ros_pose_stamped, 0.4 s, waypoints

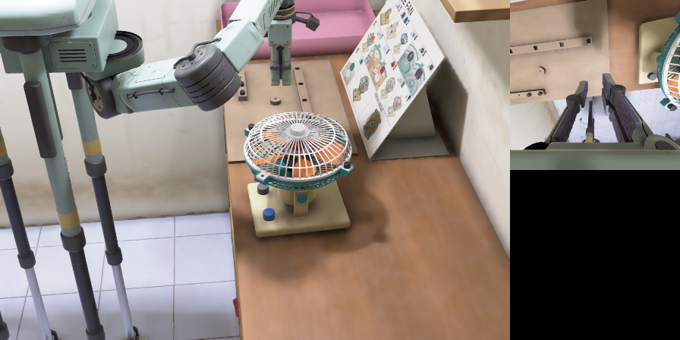R 583 91 204, 0 -1 -100, -3 -100 1, 24. Base. Camera 578 -1473 1084, -3 81 -59, 100 2 -3
pose: {position: {x: 0.5831, y: 0.0911, z: 0.2038}, orientation: {x: 1.000, y: -0.017, z: 0.002, w: 0.003}}
gripper: {position: 0.0241}
base: {forward: 0.0000, left: 0.0000, turn_left: 0.000}

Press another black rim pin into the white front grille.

pose: {position: {x: 0.5292, y: 0.2170, z: 0.1508}, orientation: {x: 1.000, y: 0.013, z: -0.002, w: -0.002}}
base: {forward: -0.0001, left: 0.0000, turn_left: 0.000}
